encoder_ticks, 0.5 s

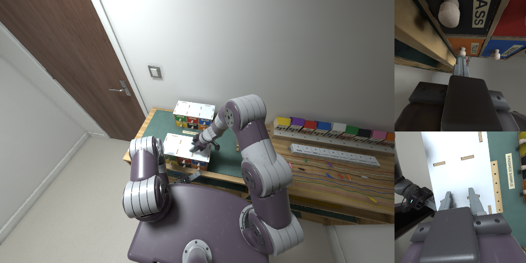R joints -30 46 4 109 -99 -27 44, 392 120 176, -1 51 -86, 100 0 -1, 40. L joints 24 88 48 90 -67 -97 36, 283 66 38, 70 -69 -18, -1 -26 96, 0. Torso joints 832. Base. Camera 10 16 869, 58 12 -81, 20 -98 0
1703,2577,2091,3291,925,1746,2547,40,2325,3051,2591,3075,1281,939,2461,0,832,0,0,2048

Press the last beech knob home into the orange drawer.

1692,2546,2080,3317,895,1759,2587,60,2542,3050,2631,3099,1136,1081,2361,40,831,0,0,2048
